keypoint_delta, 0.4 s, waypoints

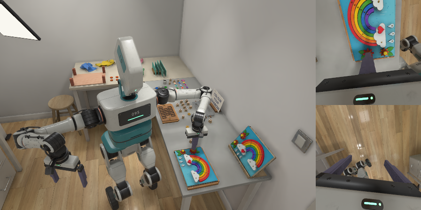R -382 832 532, 0 100 0, -99 0 16, 128. L 254 997 893, 0 100 0, -98 0 -22, 0. Base. Camera 1064, 1 59 81, 100 -2 0

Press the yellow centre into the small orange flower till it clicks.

R499500501501500500501500499 L500504500499500502499500502 B500500500
